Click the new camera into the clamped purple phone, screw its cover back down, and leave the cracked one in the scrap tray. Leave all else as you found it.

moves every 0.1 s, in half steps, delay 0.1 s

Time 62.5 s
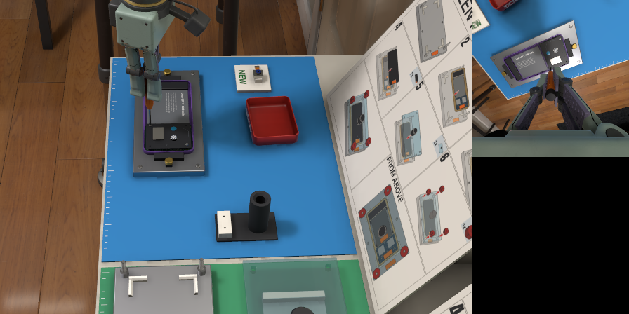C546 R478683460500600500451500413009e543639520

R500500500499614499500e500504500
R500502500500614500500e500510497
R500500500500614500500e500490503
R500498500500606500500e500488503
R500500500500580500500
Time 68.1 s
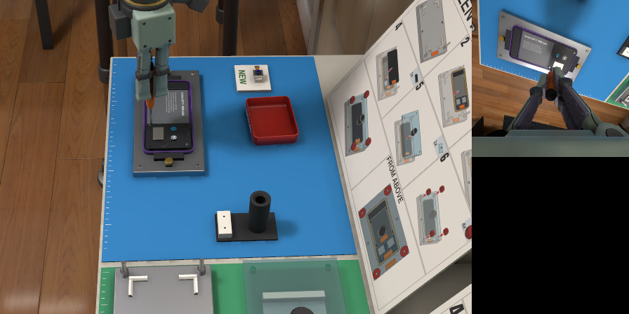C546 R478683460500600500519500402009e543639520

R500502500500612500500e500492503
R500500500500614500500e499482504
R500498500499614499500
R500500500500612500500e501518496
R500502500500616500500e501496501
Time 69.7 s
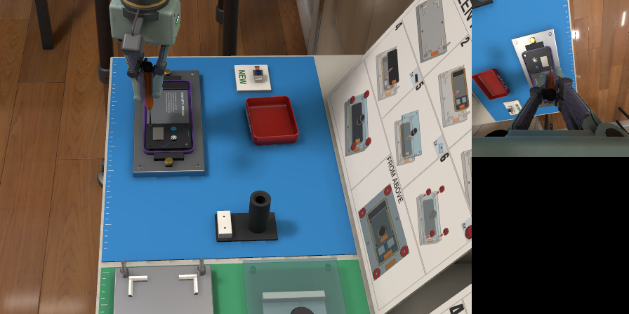C546 R478684460500600500401500517009e543640520

R500502500500452500500e501488504
R500502500500420500500
R500502500500400500500e501480507
R499502501499390501500e500474508
R499502501499388501500
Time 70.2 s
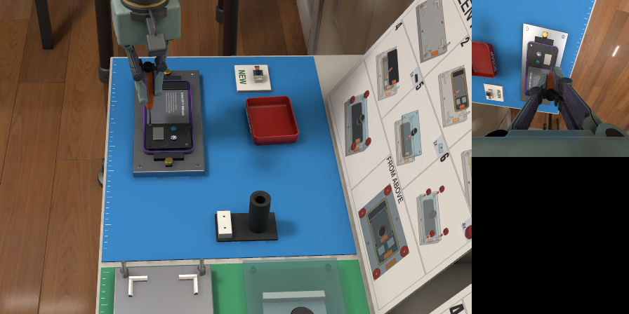C546 R478684460500600500409500458009e544636521

R497502500500386500500e497476506
R497502500501386501500e496474504
R497502500501384501500
R497502500500388500500e496472507
R497502500500388500500e493468507
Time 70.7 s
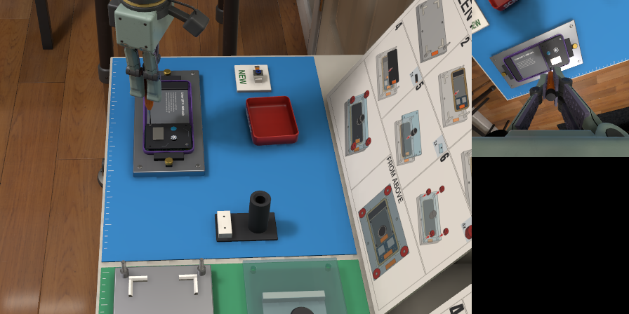C546 R478684460500600500488500401009e543630523

R499502499500388500500e493468507
R499502499500386503500
R499502499500388503500e500500500
R497502497500388500500
R497502497500390500500e500504497
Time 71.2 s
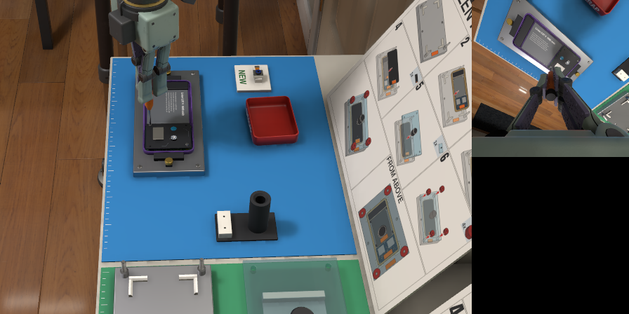C546 R477684460500600500578500437009e541625523

R500502497499388501500e501508499
R500502497499386501500
R500502497499388501500e503508500
R500502497499388501500
R500502497499386501500
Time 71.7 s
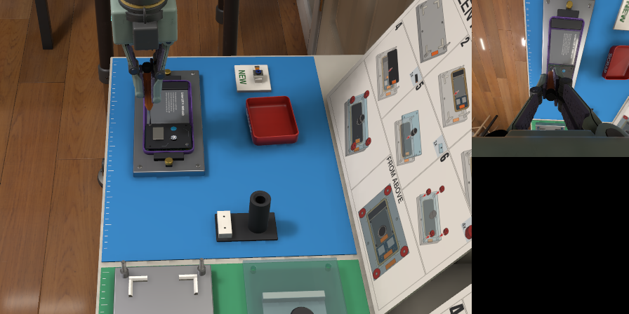C546 R477684460501600500595499532009e541626523

R500502497499386501500e503504500
R501502499499386501500
R501502499499392501500
R501502499499420501500e501500501
R499502499500452500500e504518496
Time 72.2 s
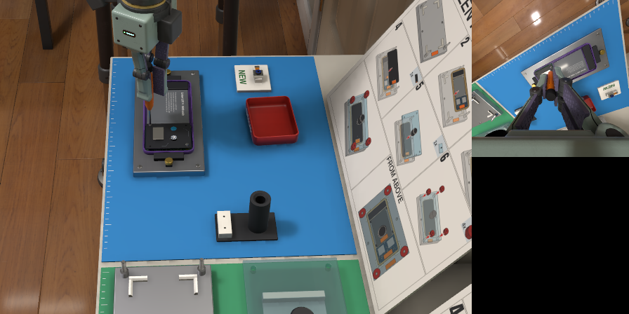C546 R478684460500600500527500596009e541625524

R499498499500480500500
R500494500499496501500
R501494501499522501500
R503496503499548501500
R501500501500578500500
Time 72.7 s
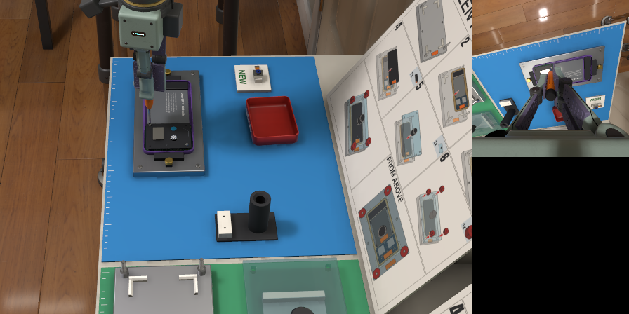C546 R478683460499600500524500597009e543628523

R500500500499598499500e501514496
R500500500500608497500e499506496
R501500501500610497500
R500500500500614500500e501522493
R500500500500616500500
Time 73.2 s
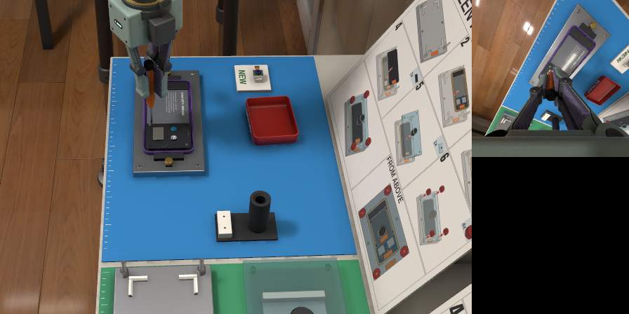C546 R478683460500600500591500542009e543633522

R500500500500614500500
R500502500500612500500e500526492
R499500499500612500500
R500498500499614499500e499518493
R500500500499614499500e499500499
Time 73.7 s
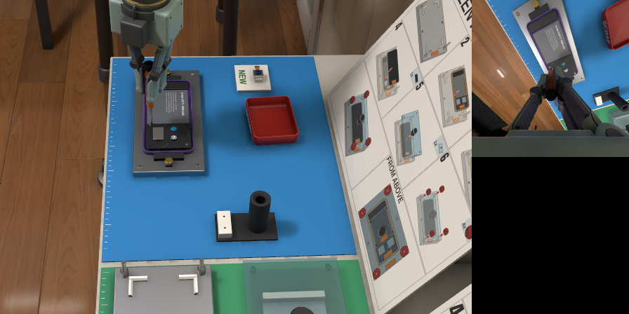C546 R478683460499600500584500445009e543640520

R500500500500612500500e499482504
R500500500500614500500
R500500500500614500500e500510497
R500500500499612499500e500498500
R500500500499614499500e500488503
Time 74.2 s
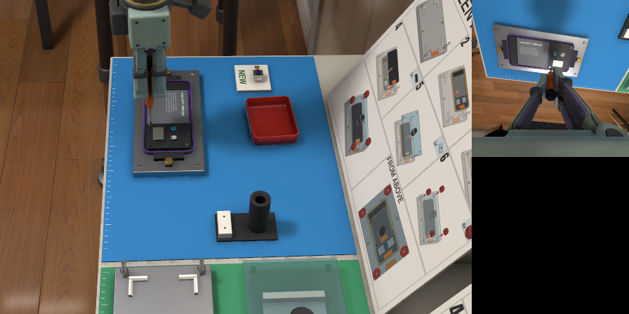C546 R478683460500600500497500400009e543639520

R501500501500612500500e500500500
R500500500500612500500
R500500500500614500500e499500499
R500500500500612500500e499480504
R501498501499612499500
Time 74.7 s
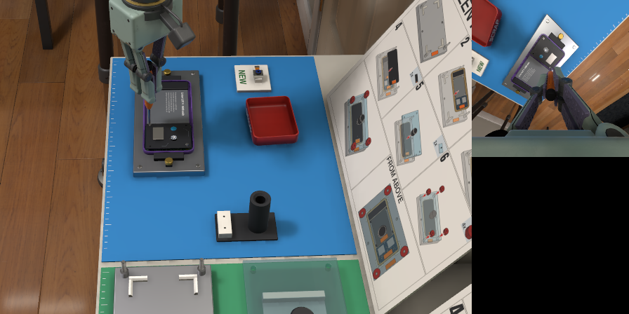C546 R478683460500600500414500449009e543638520

R500500500500608500500e500512497
R500502500500580500500
R500500500500546500500
R500504500499520499500
R500508500
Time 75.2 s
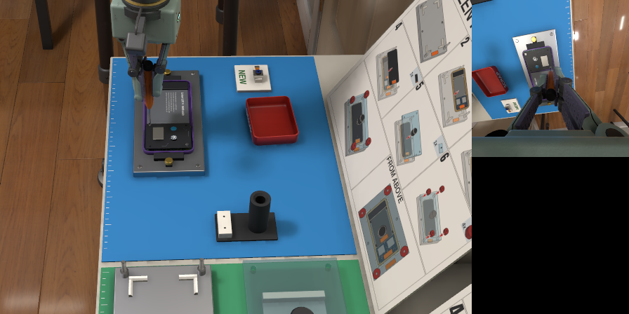C546 R478683460500600500401500516009e543641520

hold
R500504500500500500500
hold
hold
hold
R500502500500478500500
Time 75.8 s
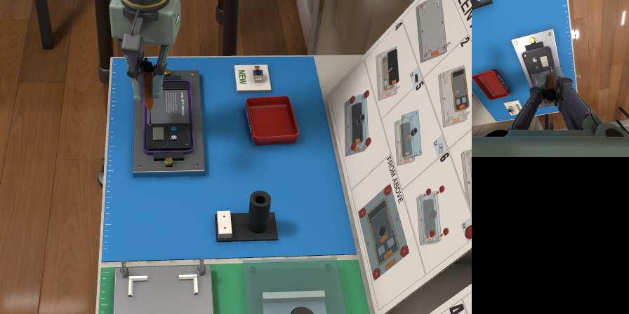C546 R478684460500600500402500517009e543641520

R500502500500450500500e501488504
R500502500500420500500
R500502500500400500500e501478507
R499502501499390501500
R499502501499388501500e501480507
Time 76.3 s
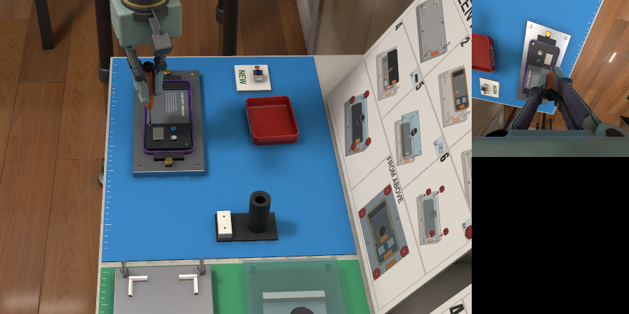C546 R478684460500600500414500449009e544637521

R497502500500388500500e497474506
R497502500501386501500
R497502500500386500500e497476506
R497502500500386500500e496470507
R499502499500386500500
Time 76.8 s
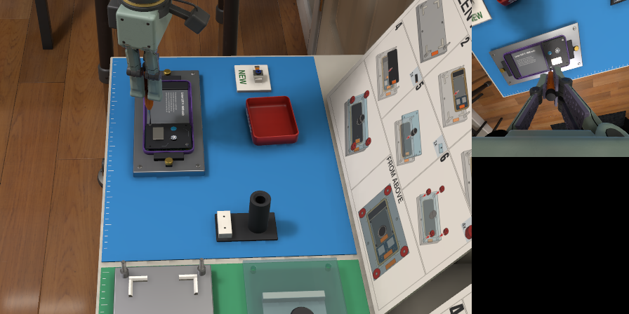C546 R477684460500600500498500400009e543630522

R499502499500388503500e496474507
R499502499500386503500
R497502497500386500500
R497502497500388500500e499500499
R499502499499388501500
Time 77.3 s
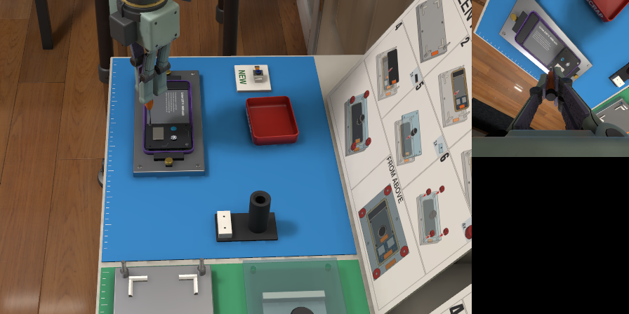C546 R477684460501600500584500445009e541625523

R499502499499388501500e503508500
R500502497499386501500
R500502497499386501500e500500500
R500502497499388501500e503510497
R500502497499388501500
